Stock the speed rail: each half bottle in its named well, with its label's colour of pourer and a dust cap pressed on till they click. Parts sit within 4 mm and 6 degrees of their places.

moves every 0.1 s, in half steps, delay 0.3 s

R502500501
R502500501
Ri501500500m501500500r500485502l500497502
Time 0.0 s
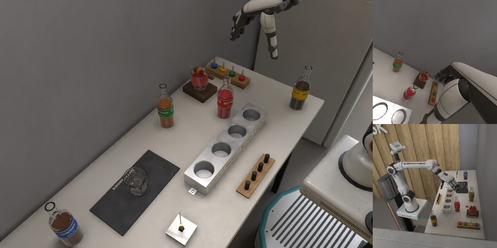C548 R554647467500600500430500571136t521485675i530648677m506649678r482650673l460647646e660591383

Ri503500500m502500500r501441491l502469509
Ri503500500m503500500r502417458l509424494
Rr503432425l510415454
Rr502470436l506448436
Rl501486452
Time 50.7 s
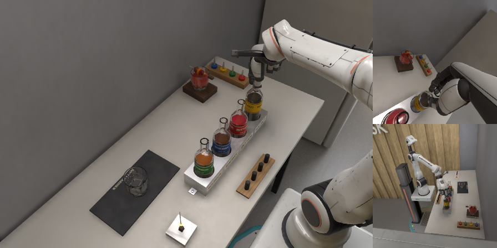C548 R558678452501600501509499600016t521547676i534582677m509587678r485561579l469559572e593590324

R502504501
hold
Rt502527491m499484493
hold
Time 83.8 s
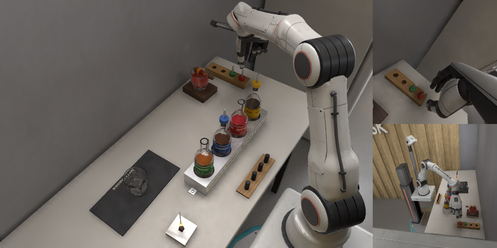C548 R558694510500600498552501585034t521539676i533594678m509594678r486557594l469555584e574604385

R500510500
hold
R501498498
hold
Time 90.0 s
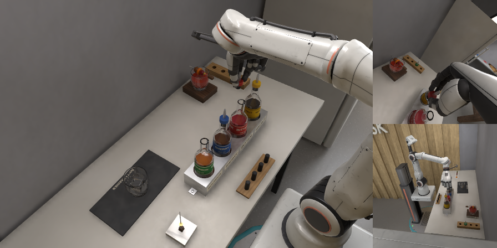C548 R542664443500600502553498585018t521546676i534584678m508586677r486560580l469559572e592589333

R503510480
R502508494
R500504500
hold
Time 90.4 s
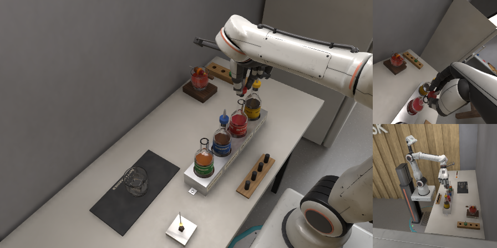C548 R543662432500600501552499585018t521546676i534584678m508586677r486560580l469559572e600591326

hold
hold
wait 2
R501502503
hold
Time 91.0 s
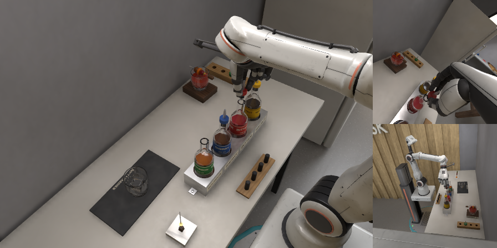C548 R543663431500600500553500585018t521546676i534584678m508586677r486560580l469559572e600591326

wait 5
R502504501
R502510501501500498500
R504522501501500496500
R501532503502500494500
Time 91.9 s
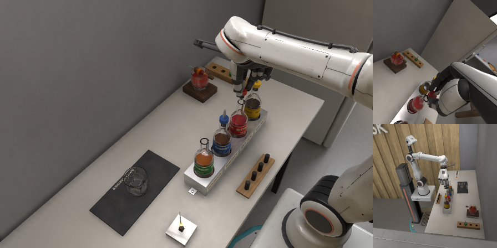C548 R543664432500600500553500585018t521546676i534584678m508586677r486560580l469559572e600591326

R501538503
R502538501
R503534499
R501534498
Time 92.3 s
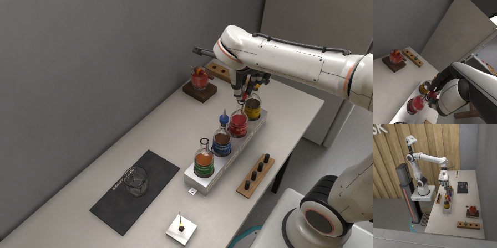C548 R544669432503600501553498585018t521546676i534584678m508586677r486560580l469559572e599590327

R501532498
R503540499i497484494m500486494r499501499
R503542499
R503542499
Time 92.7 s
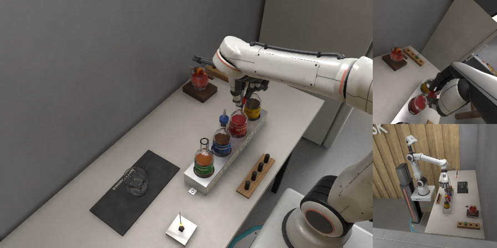C548 R543675432503600502552497585018t521546676i534583678m508585677r486560580l469559572e598590328

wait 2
R503538499
R503534499
R503522499
R503510499
R503500499
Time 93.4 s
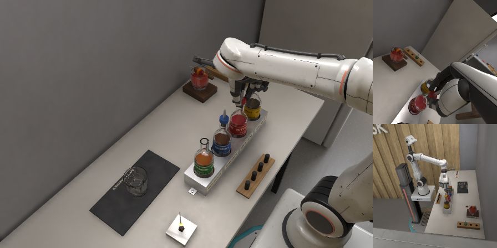C548 R544675432502600503553497585018t521545675i534583677m508585676r485561579l469559572e598590328

R503492499
R503490499
R500490500
hold
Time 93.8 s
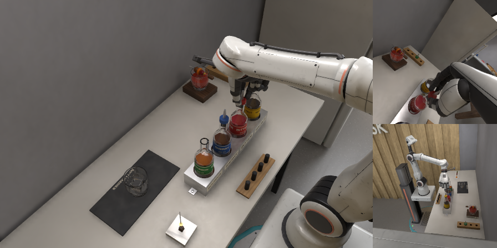C548 R544675432503600501553497585018t522545676i534583678m509585676r485561579l469559572e598590328

hold
R500494500
hold
hold
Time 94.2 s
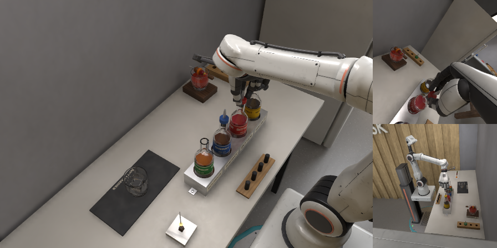C548 R544674432503600501553497585018t522546676i534583678m509586677r485561579l469559572e598590328

hold
R502502501
R502506501
R500506500
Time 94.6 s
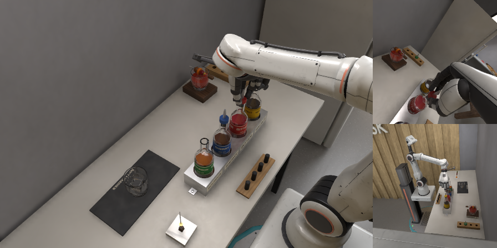C548 R544673432503600501553497585018t522546676i534583678m509586677r485561579l469559572e598590328

R501502498
R501502498
hold
hold
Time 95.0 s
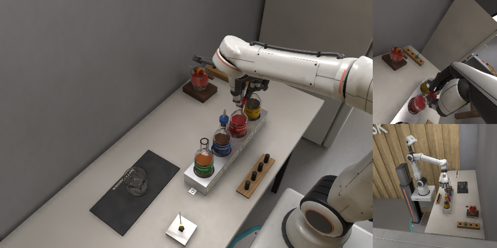C548 R544674432503600501552497585018t522545676i534583678m509586677r485561579l469559572e598590328

Rt501516495i498492497m500492497
R502500501t500501500i500499500m500499500
Rt500499500i500501500m500501500
Rt500499500i500502500m500502500
Rt500499500i500502500m500502500
Rt500498500i500503500m500503500
R500494500t500495500i500509500m500506500r500498505l501498505
R500486500t500495500i499508500l500498504
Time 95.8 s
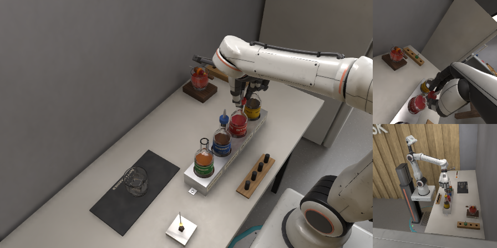C548 R544674432503600501553497585022t521543676i534585678m509587677r485561579l469559572e598590328

R500464500t500497500m500503501r500498510l501498508
R501444503t500501500m500501501r500498507l501499504
R501428509r500500505
R503428522r500500503l501500502
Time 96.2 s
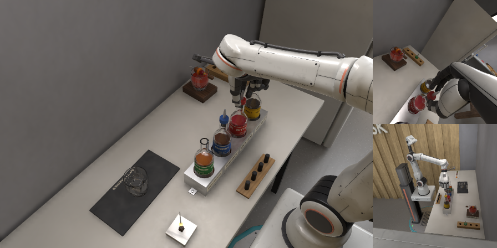C548 R544673432503600501553497585034t521538676i534593678m509593677r485559583l469557575e598590328

R504448548r500500503
R504478572l500500502
R504510589r500499502l500500503
R504530595502502501500
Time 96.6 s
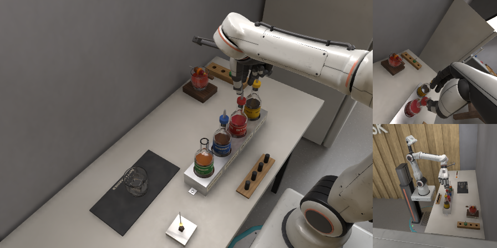C548 R544661434503600502553497585034t521539676i534594678m509594678r486558590l469556580e598590327

R506544596502504501500
R506550594502504501500l501499501
R505554591
R506554589504504501500
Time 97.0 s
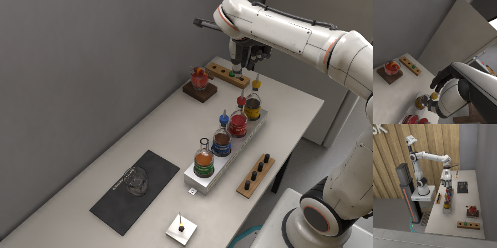C548 R544659452503600500553498585034t521539676i534594678m509594678r486557594l469556584e589589338

R505556591503504503500
R505556591
R505554591504504501500
R506552589
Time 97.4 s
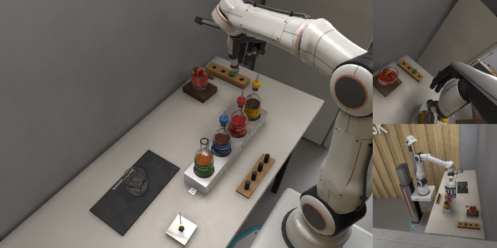C548 R545670472503600499555499583034t521539676i534594678m509594678r486557594l470555585e579591354

R506554589504504501500
R506554589
R504554589503502503500
R505554585503504503500
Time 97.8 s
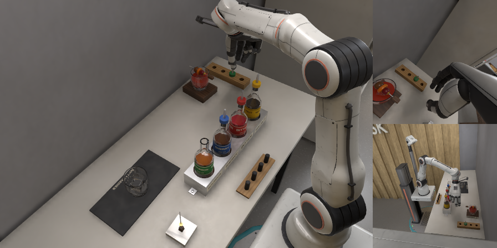C548 R546681492502600499557500582034t521539676i534594678m509594678r486557594l470555585e573597371

R504554576
R505550563
R503544544
R501534526
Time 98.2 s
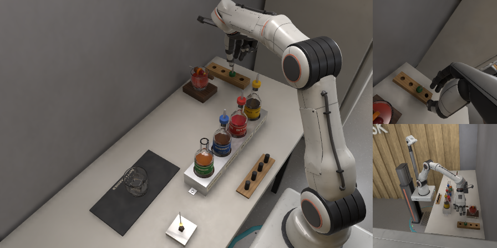C548 R547693512500600498559501581034t521539676i534594678m509594678r486557594l470555585e568608389

R500522511
R501510504502502501500
hold
R501500498
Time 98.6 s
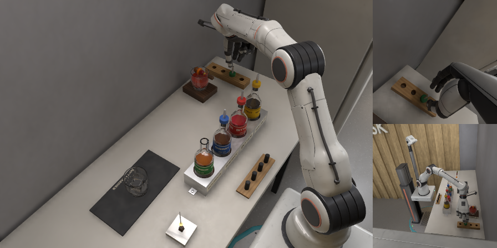C548 R548703523500600499559501580034t521539676i534594678m509594678r486557594l470555585e566617399

hold
hold
hold
hold
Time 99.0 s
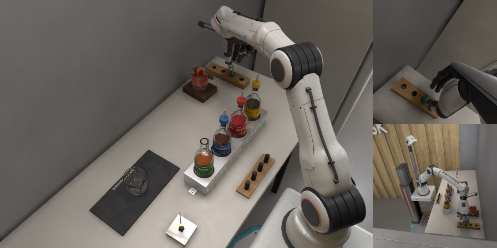C548 R548705524500600499560501580034t521539676i534594678m509594678r486557594l470555585e566618400

R499496496
hold
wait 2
R501496498
hold
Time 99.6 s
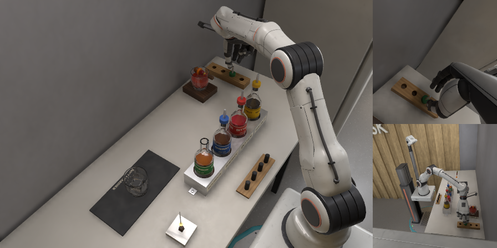C548 R548704523500600500560500580034t521539676i534594678m509594678r486557594l470555585e566617399

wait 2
R501502496
R499510496
R499526497
R499538497
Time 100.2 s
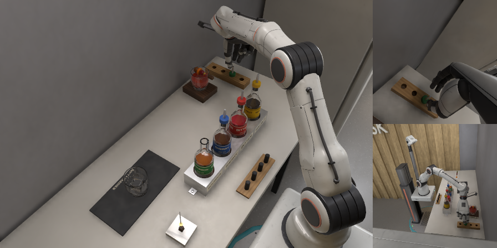C548 R548704523500600500560500580034t521539676i534594678m509594678r486557594l470555585e566617399

R499544496
R499540496
R499532497
R501524498
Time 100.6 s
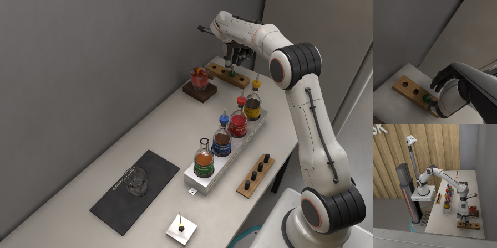C548 R547710523500600499560501580034t521539676i534594678m509594678r486557594l470555585e565619400

R501512498
R501504498
hold
hold
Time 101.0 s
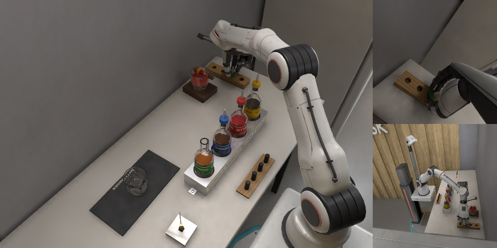C548 R547718523500600499560500580034t521539676i534594678m509594678r486557594l470555585e565621402

R501500496t500503501i500495500m500495500
hold
Rt500504500i500495500m500495500
Rt500505500i500495500m500495500
Rt500505500i500495500m500495500
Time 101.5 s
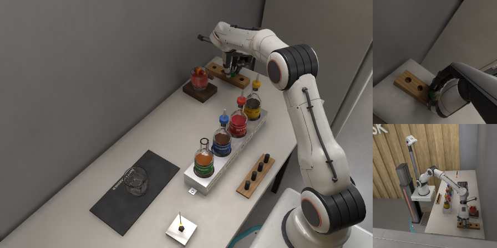C548 R547718523500600500560500580033t521540676i534594678m509593678r486557594l470555585e565621402

Rt499500500i500494500m500499500
Ri500494499
Rt500509498i499497499m500495498r500500499l500500499
Rt503524493i498493497m500489496r500501496l500501497
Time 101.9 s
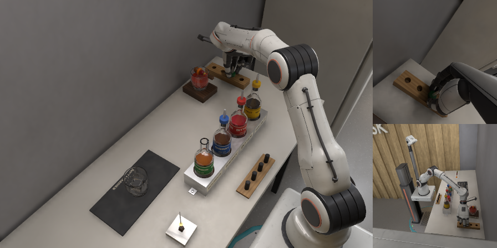C548 R547718523500600500560500580022t522544677i534587678m509587679r486557594l470555585e565621402

Rt504536487i497487495m499484493r500500496l501501496
R501496498t505537486i497485494m499483492r500500496l501501496
R501486498t504535487i497484494r500500496l501501496
R499464496r500501496
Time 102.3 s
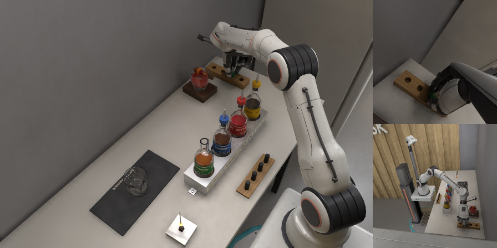C548 R547718523500600500560500580019t521545677i533585678m509586678r486557591l470556583e565621402

R497440490i498484494r500501496l500501497
R491426473r500501496l500501497
R482424451
R472434430m499482492r500501496l500501497
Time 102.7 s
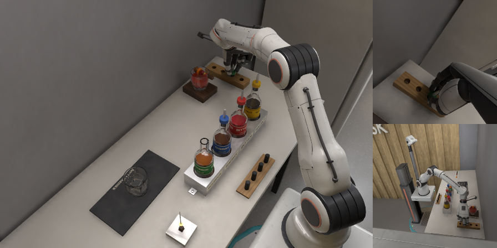C548 R547714523500600500560500580018t522546676i533585678m508586678r486557586l470557578e565620401

R466446417
R465458409498498499500
R464462406r499502498l500501498
R463466403498498499500
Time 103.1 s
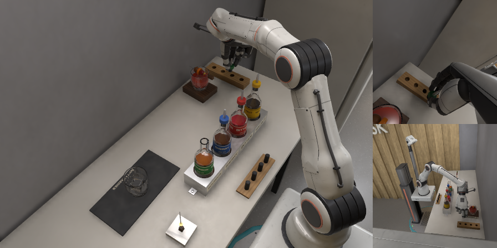C548 R543699511500600500560500580018t522546676i534585678m508586678r486558582l469559574e566610391

R463466403498498499500
R465466404498498499500
R463466403496498499500
R464468406496496501500
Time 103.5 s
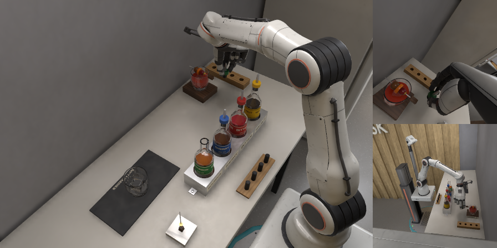C548 R535692493500600501559499581018t522546676i534584678m508586678r486560580l469560572e567600376

R464468406
R465468404498498499500
R463466402498498499500
R467468405496498501500
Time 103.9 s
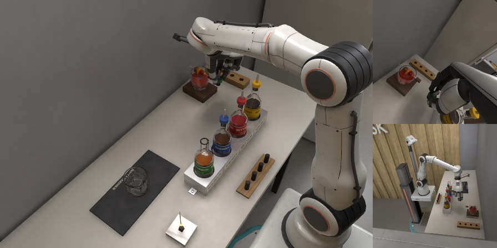C548 R526684470500600501557499582018t522546676i534584678m508586678r485560580l469560572e571594362

R467466403496496501500
R467468403
R470466402
R474468401496498499500
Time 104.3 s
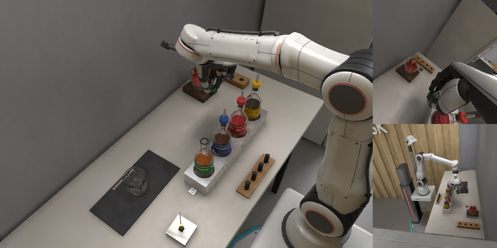C548 R519677449500600501556499583018t522546676i534584678m508586678r485560580l469560572e576591350

R477468400496496499500
R481468400
R486466399497498501500
R490468398
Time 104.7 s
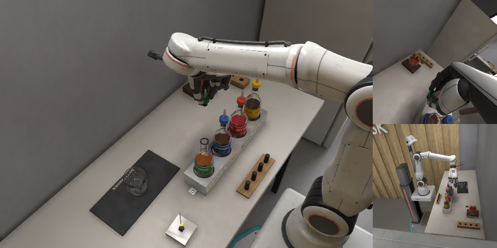C548 R513670428501600501555498584018t522546676i534584678m508586678r485560580l469560572e582589342

R496470401496498501500
R503476410
R508484420496498499500
R509500440
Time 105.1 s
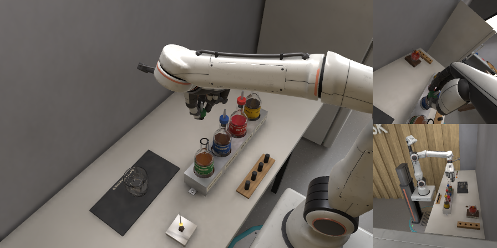C548 R510663406500600502553498585018t522546676i534584678m508586678r485560580l469560572e590589337

R507512462
R504514484
R499508496
R500504500
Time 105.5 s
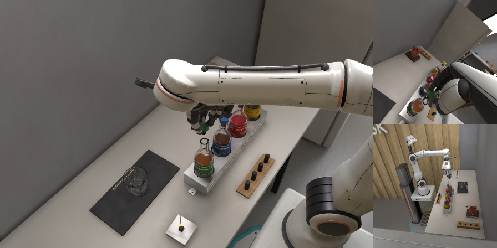C548 R511661391500600502552499585018t522546676i534584678m508586678r485560580l469560572e597590336

hold
hold
hold
hold
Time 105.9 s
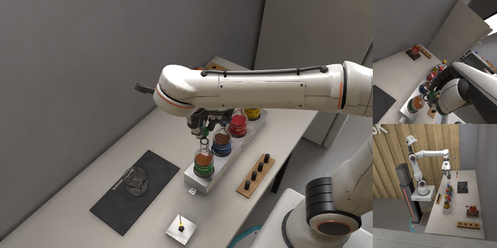C548 R511663389500600501552499585018t522546676i534584678m508586678r485560580l469560572e598590336

R502500501
hold
R501500503
R501500503
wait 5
R502504501
R503510503501500498500
R502522505
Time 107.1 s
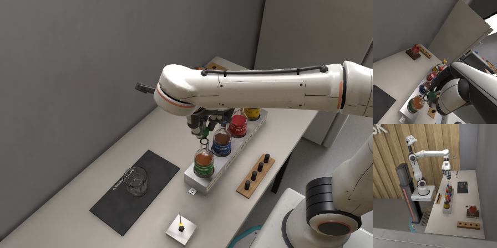C548 R511663390500600500552500585018t522546676i534584678m508586678r485560580l469560572e597590336

R502532505501500496500
R503538503
R501538503
R502536501
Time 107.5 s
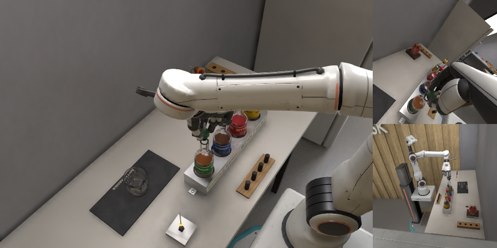C548 R511667390501600501552499585018t522546676i534584678m508586678r485560580l469560572e597589336

R502532501
R503530499
R503538499
R502540501
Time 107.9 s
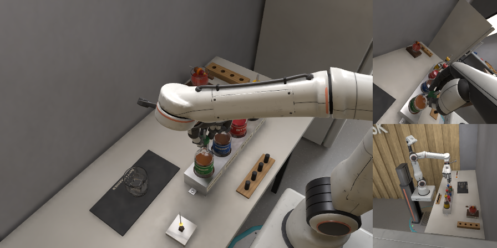C548 R512674391502600501552498585018t522546676i534584677m508586678r485560580l469560572e594589337

R502540501
R502540501
hold
R503536499
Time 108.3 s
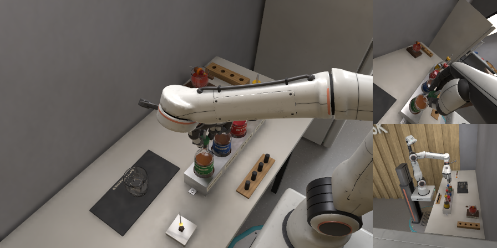C548 R511675391501600502552498585017t521546676i534583677m508586677r485560580l469560572e595589337

R503530499
R503520499
R503508499
R502500501
R502492501
R502488501
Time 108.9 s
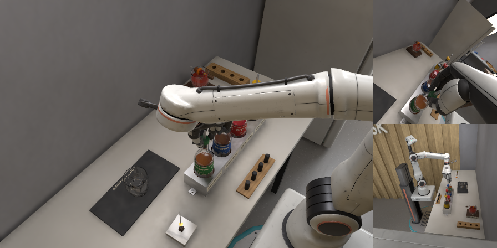C548 R512675391502600501552498585017t522546676i534584677m508586677r485560580l469560572e595589337

R502488501
hold
hold
hold
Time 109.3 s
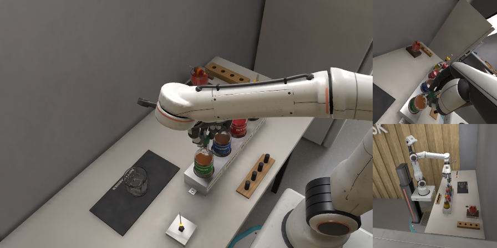C548 R512674391503600501552498585017t522546676i534584677m508586678r485560580l469560572e595589337

R502500501
R502504501
R500504500
R500502500
hold
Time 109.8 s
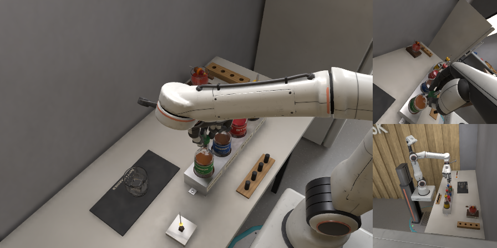C548 R512674391503600501552498585017t522546676i534584677m508586678r485560580l469560572e595589337

hold
Rt501518495i498492498m500491497
R502498501t499500500i500499500m500499500
Rt500499500i500501500m500501500
Rt500499500i500502500m500502500
Rt500499500i500502500m500502500
R502498501t500498500i500503500m500503500
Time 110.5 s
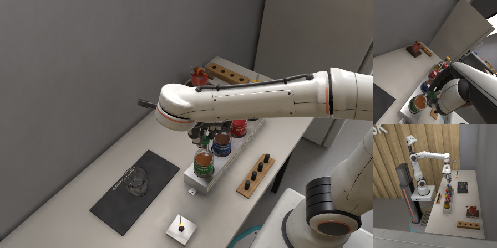C548 R512674391503600501552498585018t522546677i534584678m508586678r485560580l469560572e595589337

R502494501t500494500i500508500m500506500r500500504l501498504
R502484501t499495499i499507500m501505500r500498505l500499505
R502462501t499497499r501496506l501497508
R502440501t499500500r500498508l500499505
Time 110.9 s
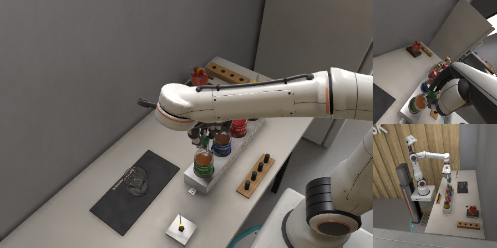C548 R512674391503600501552498585025t522542677i535587678m508589678r485560580l469560572e595589337

R500422500t500501500
R500418500r500501505l501500502
R502432501r500500503l501500502
R501450503r500500503l501500502
